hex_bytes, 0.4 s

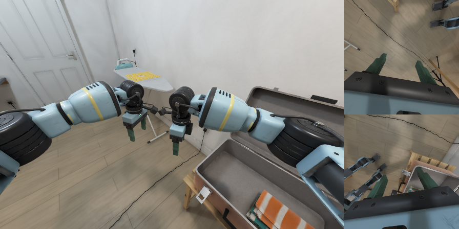R 30 379 328, -2 100 -5, 34 5 94, 80. L -160 381 401, -3 100 -5, -35 -6 -93, 80. Base. Head 0 34. Camera 798, 0 57 82, 100 0 0

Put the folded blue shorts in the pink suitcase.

80080080080080080046A80080080080080080046F7908C3B55800800
